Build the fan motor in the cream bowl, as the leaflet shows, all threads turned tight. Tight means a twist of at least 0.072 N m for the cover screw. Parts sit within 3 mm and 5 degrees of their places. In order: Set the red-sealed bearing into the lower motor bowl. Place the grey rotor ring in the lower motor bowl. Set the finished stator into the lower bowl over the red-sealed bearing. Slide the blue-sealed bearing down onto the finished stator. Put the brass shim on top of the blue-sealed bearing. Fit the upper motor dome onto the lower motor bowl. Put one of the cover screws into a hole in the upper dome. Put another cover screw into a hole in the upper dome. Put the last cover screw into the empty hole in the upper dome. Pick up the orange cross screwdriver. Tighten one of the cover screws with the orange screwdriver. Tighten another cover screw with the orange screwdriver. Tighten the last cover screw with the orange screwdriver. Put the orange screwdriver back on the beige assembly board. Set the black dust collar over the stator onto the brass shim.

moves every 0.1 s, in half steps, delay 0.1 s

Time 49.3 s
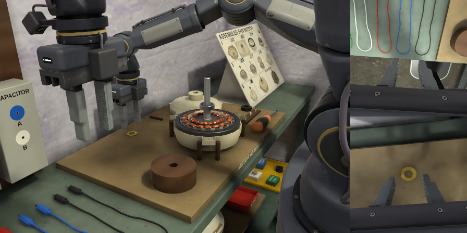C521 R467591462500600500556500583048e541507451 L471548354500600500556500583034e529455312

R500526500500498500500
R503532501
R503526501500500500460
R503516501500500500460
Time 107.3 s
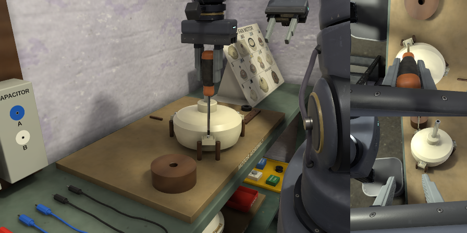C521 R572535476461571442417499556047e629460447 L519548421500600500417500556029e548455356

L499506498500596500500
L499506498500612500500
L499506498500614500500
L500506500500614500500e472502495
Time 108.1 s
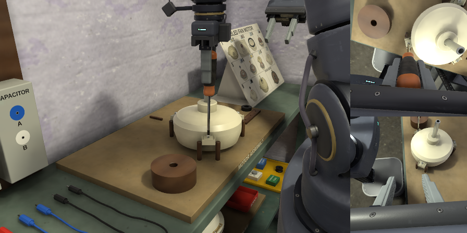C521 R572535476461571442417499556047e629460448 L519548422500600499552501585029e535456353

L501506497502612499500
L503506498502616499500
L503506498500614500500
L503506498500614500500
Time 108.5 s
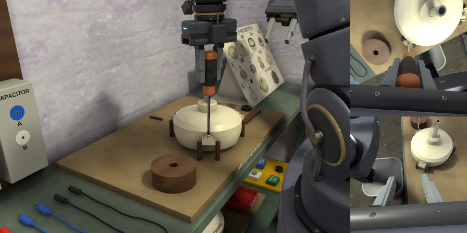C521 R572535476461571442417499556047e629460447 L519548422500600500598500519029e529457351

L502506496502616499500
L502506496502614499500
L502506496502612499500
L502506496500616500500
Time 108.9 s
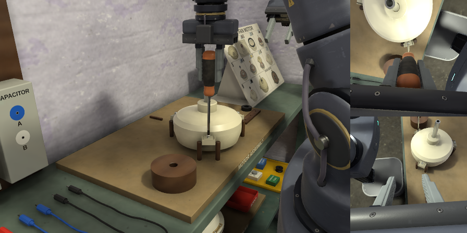C521 R572535476461571442417499556047e629460447 L520548422499600500580500440029e523459349

L501506495500614500500
L501506495502614499500
L501506495501614497500e478510494
L501506495500612500500
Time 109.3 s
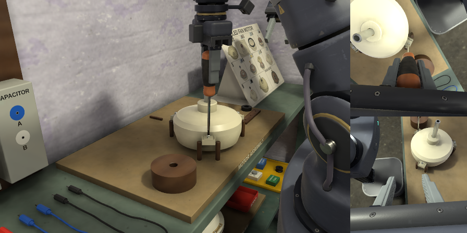C521 R572535476461571442417499556047e629460447 L520548421499600500509500400029e518461348

L501506495500604500500
L501500495499570498500
L500494496501524497500
L502492496500490500500
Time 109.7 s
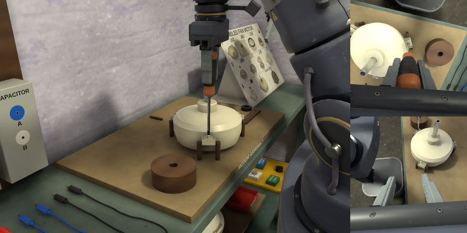C521 R572535476461571442417500556047e629460447 L520548421500600500452500412029e515462347

L502492496500466500500
L502494499500434500500
L500496500500406500500
L500496500500392500500
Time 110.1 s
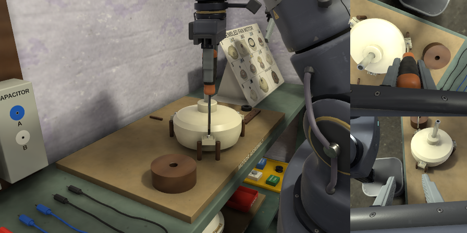C521 R572535476461571442417500556047e629460447 L520547421500600500485500401029e518461348

L502496499500388500500
L502496499501386502500
L500498500501386502500
L497498499500386500500
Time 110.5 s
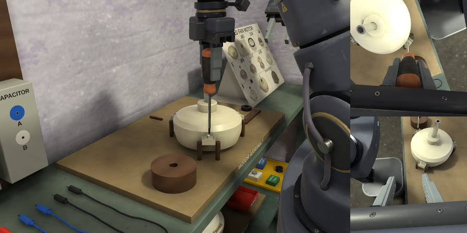C521 R572535476461571442417500556047e629460447 L520546422500600500563500422029e523459349

L497498499502388499500
L499500498500386500500
L500500496500386500500
L498498497500386500500
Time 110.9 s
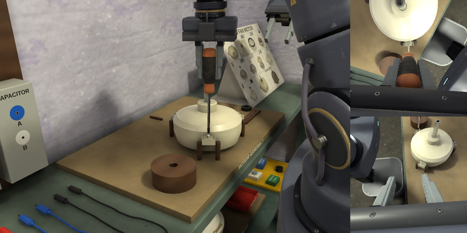C521 R572535476461571442417500556047e629460447 L520547422500600500600500493029e528457350

L498498497500386500500
L498498497500388500500
L498498497500388500500
L500498496500388500500
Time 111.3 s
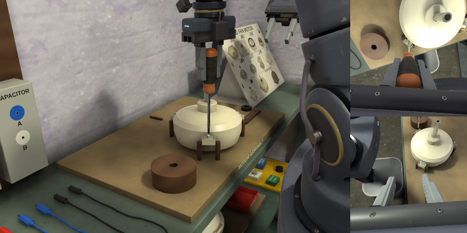C521 R572535476461571442417500556047e629460447 L519546422500600500572500569029e534456351

L500498496501388502500
L500500496501388502500
L500500496500388500500e536496511
L501498495500388500500
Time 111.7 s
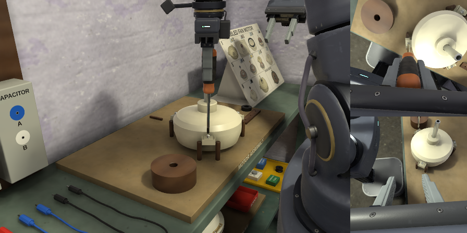C521 R572535476461571442417500556047e629460447 L519547421500600500498500600029e540455353

L501496495500386500500
L501498495500386500500
L501500495501396502500
L501498497501434502500
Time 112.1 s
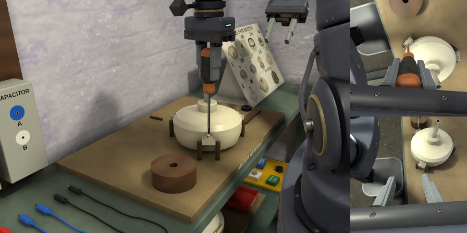C521 R572535476461571442417500556047e629460447 L519546421500600500424500565029e548455356

L501498497502478499500
L501498497500496500500
hold
L501498497500500500500
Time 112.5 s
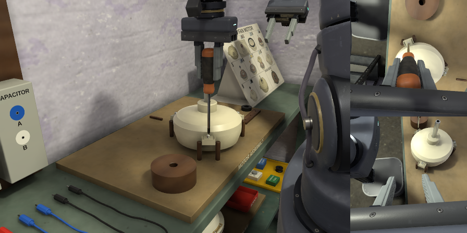C521 R572535476461571442417500556047e629460447 L519546421500600500413500549029e549455356

hold
L500502496
L501504497
L501508497
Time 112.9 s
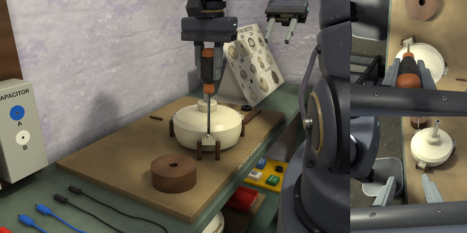C521 R572535476461571442417500556047e629460447 L519547421500600500413500549029e549455356

L501512497500502500500
L501510497500516500500
L500506496500534500500
L498506497500568500500
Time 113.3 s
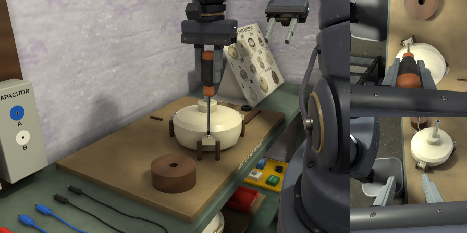C521 R572535476461571442417499556047e629460447 L519548421500600500417500556029e547455356

L499506498500596500500
L499506498500610500500
L499506498500614500500
L500506500500614500500
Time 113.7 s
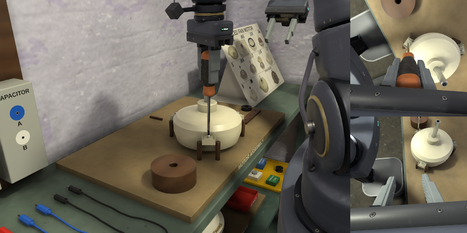C521 R572535476461571442417499556047e629460447 L519548421500600500472500596029e540455354

L500506500500614500500
L500506500500614500500
L502506499502614499500
L502506499502612499500
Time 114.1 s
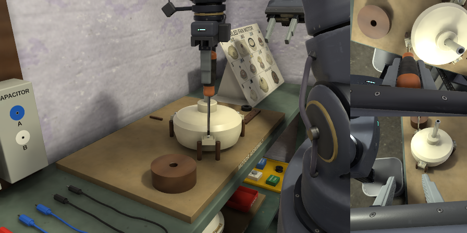C521 R572535476461571442417499556047e629460447 L519548422500600499552501586029e534456352

L502508499502616499500
L503508498502614499500
L503508498503614501500
L502508496502614499500
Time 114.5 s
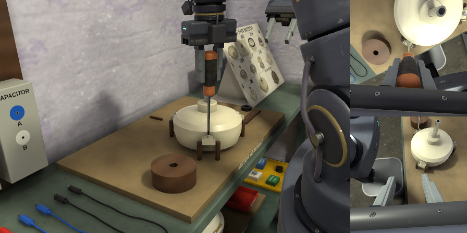C521 R572535476461571442417499556047e629460447 L519548422500600499598500519029e528458351

L502508496502612499500
L502508496502614499500
L502508496502614499500
L502508496502614499500e477508497
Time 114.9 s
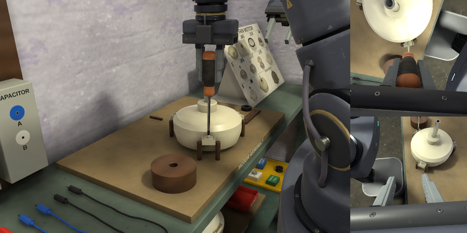C521 R572535476461571442417499556047e629460447 L520548422500600500580500440029e522459349

L502508496502614499500
L501508495502614499500
L501508495502614499500
L501508495502614499500
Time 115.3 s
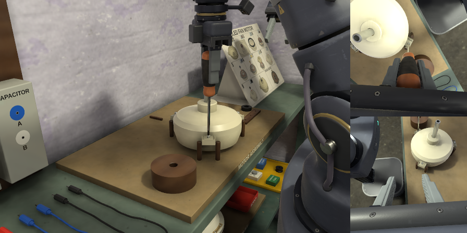C521 R572535476461571442417499556047e629460448 L520548421499600500509500400029e517461348

L501506495500604500500
L500500496499568498500
L500494496501524497500
L502492496502490499500
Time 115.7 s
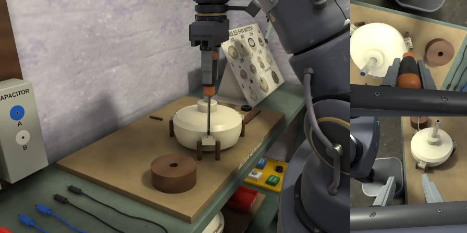C521 R572535476461571442417500556047e629460447 L520548421500600500452500412029e513463347

L503492498500466500500
L502496499500434500500
L500496500500404500500
L502496499500390500500
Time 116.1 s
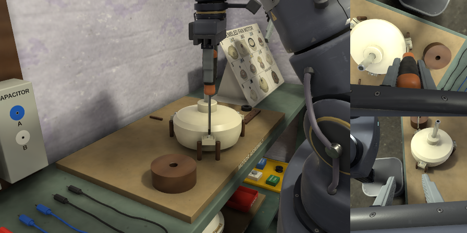C521 R572535476461571442417500556047e629460447 L520547421500600500485500401029e517461347

L500496500500386500500
L499498498500388500500
L499498498500386500500
L499498498500388500500
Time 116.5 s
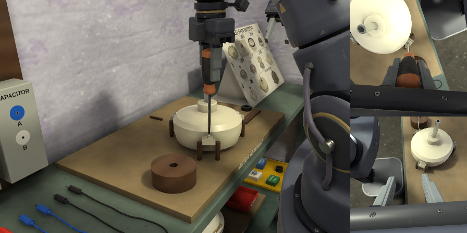C521 R572535476461571442417500556047e629460447 L520547421500600500563500423029e522459349

L500498500500390500500
L499498498500388500500
L499498498500386500500
L498498497500388500500
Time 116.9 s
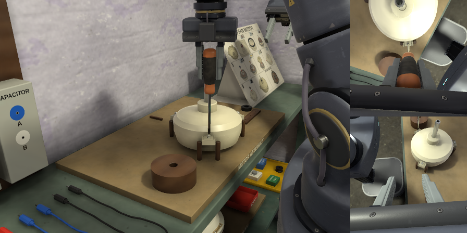C521 R572535476461571442417500556047e629460447 L520547422500600500600500493029e527457350

L498498497500386500500
L498500497500388500500
L498500497500390500500
L498498497500386500500
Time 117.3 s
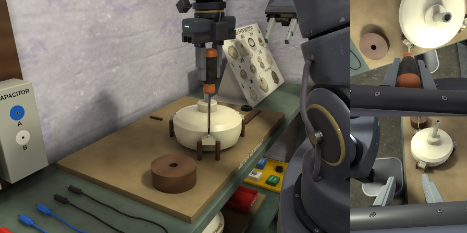C521 R572535476461571442417500556047e629460447 L519547422500600500573500569029e533456351

L500498496500386500500e535496510
L500498496500388500500
L501498495501388502500
L499498494501388502500
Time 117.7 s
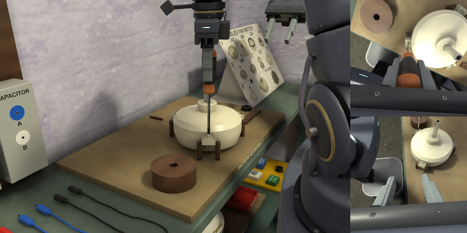C521 R572535476461571442417500556047e629460447 L519547422500600500498500600029e540455353

L500498493500386500500
L501498495500388500500
L502500496500394500500
L502500496500434500500
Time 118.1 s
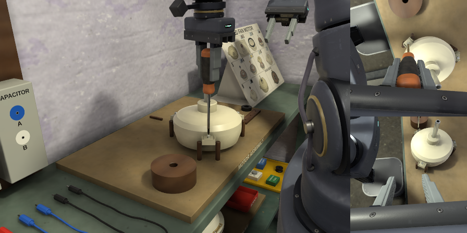C521 R572535476461571442417500556047e629460447 L519547421500600500424500565029e547455355

L500498496500476500500
hold
hold
L501500497
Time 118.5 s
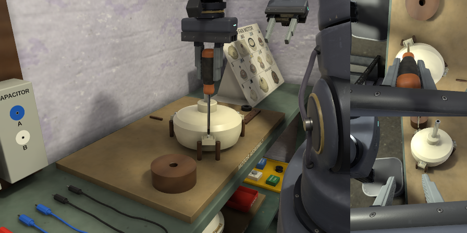C521 R572535476461571442417500556047e629460447 L519547421500600500413500549029e548455356

L502502499
L501508497
L499512498500502500500
L499510498500516500500
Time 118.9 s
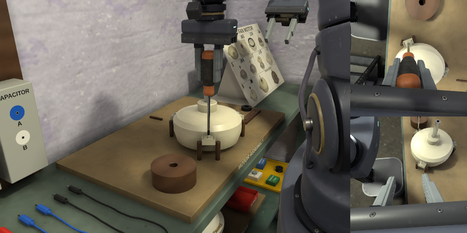C521 R572535476461571442417499556047e629460447 L519548421500600500413500550029e547455356

L501506497500534500500
L499506498500568500500
L499506498500596500500
L499506498502610499500
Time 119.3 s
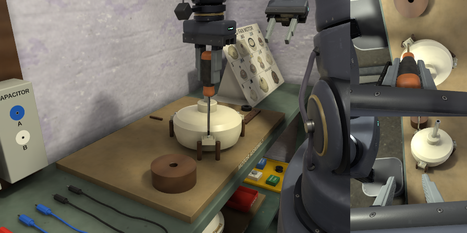C521 R572535476461571442417499556047e629460447 L519548421500600499444500583029e543455355

L499506498502614499500
L500506500500614500500
L500506500501614502500
L502506499503614501500
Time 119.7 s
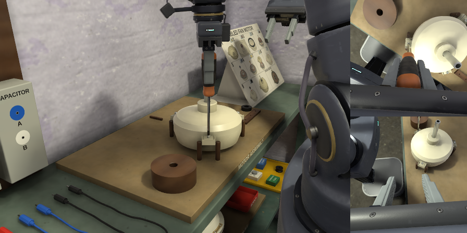C521 R572535476461571442417499556047e629460447 L519548422500600499513501599029e538456354

L502506499502614499500
L502506499500614500500
L502508499500612500500
L502508499502616499500
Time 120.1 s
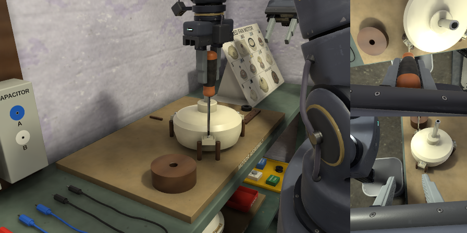C521 R572535476461571442417499556047e629460447 L519548422500600499587501549029e530457352

L503508498502616499500
L503508498502616499500
L503508498502616499500
L502508496502614499500
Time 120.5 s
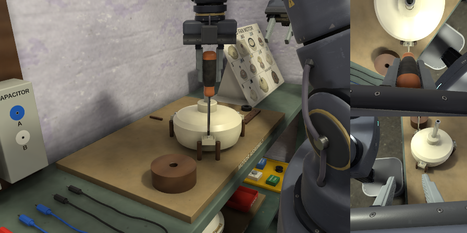C521 R572535476461571442417499556047e629460447 L520548422500600499595500468029e524459350

L502508496502614499500
L502508496502614499500
L501508495502616499500e478508494
L501508495502616499500
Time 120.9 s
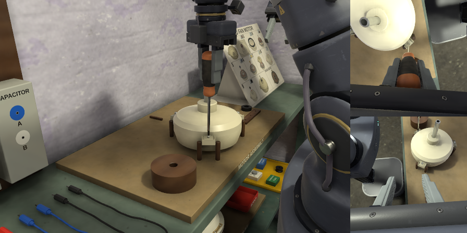C521 R572535476461571442417499556047e629460447 L520548422500600499540500408029e519461349

L501508495502612499500
L501508495502614499500
L500506496502606499500
L500500496502570499500
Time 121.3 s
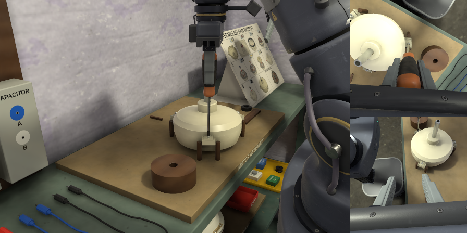C521 R572535476461571442417499556047e629460447 L520548421499600500462500408029e514463348

L501494497500526500500
L502492499500490500500
L502492499500466500500
L501496497502432499500
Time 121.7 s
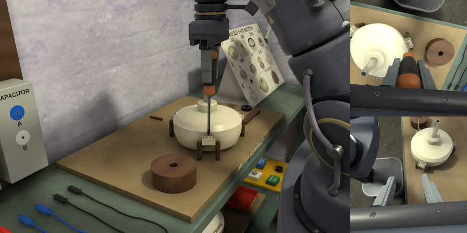C521 R572535476461571442417500556047e629460447 L520547421500600500462500407029e514463347

L502496499500404500500
L502496499500392500500
L502496499500388500500
L500498500500386500500
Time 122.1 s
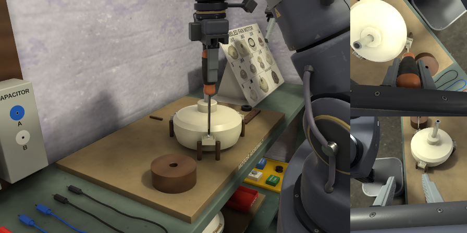C521 R572535476461571442417500556047e629460447 L520547421500600500536500407029e519460348

L500498500500388500500
L500498500500390500500
L499498498500386500500
L499498498500388500500
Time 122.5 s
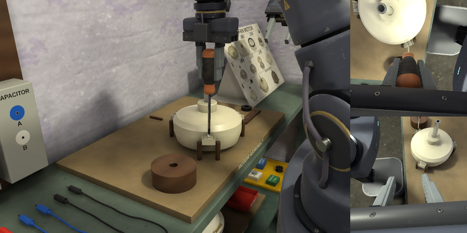C521 R572535476461571442417500556047e629460447 L520547422500600500593500463029e524458349

L497498499500386500500
L496498498500390500500
L498500497500388500500
L500498496500388500500
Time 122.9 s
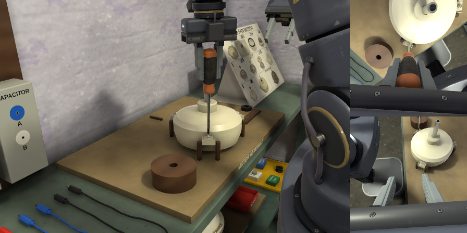C521 R572535476461571442417500556047e629460447 L519547422500600500590500544029e529457351

L500498496500388500500
L500498496500388500500
L499500494500386500500
L500500496500388500500
